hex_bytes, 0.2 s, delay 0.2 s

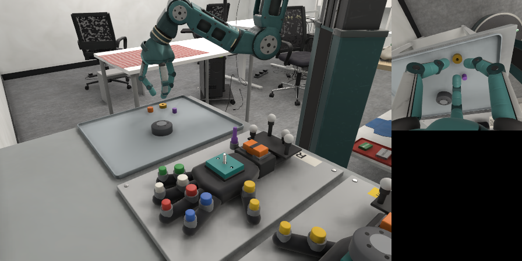R -115 274 780, 0 100 0, 99 0 -14, 32, tips 0 -25 152, 21 12 152, -21 12 152. Base. Camera 332, -1 47 88, 100 3 0

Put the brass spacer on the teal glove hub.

7FF7FE8CC800801817C4C800800800800800800800800800800800800
